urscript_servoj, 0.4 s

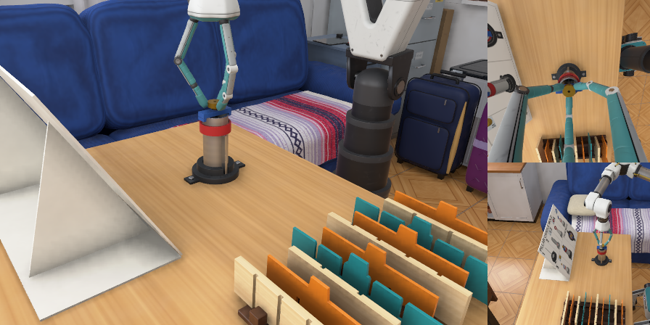R joints 109 29 -106 99 -78 80 106, 490 -27 146, 0 0 -100, -78 63 0, 22, tips 0 -17 199, 15 9 199, -15 10 199. Torso joints 318. Camera 946 563 391, -60 -67 -44, -75 66 2
servoj([1.9060, 0.5024, -1.8486, 1.7207, -1.3578, 1.3989, 1.8467])
rq_move(223)
set_thumb([0.000, -0.017, 0.199])
set_index([0.015, 0.009, 0.199])
set_middle([-0.015, 0.010, 0.199])
set_torso([0.318])

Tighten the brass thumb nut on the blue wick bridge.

servoj([1.9758, 0.4848, -1.9361, 1.7226, -1.3001, 1.3373, 2.8581])
rq_move(244)
set_thumb([0.000, -0.010, 0.197])
set_index([0.004, 0.002, 0.195])
set_middle([-0.006, 0.002, 0.196])
set_torso([0.316])
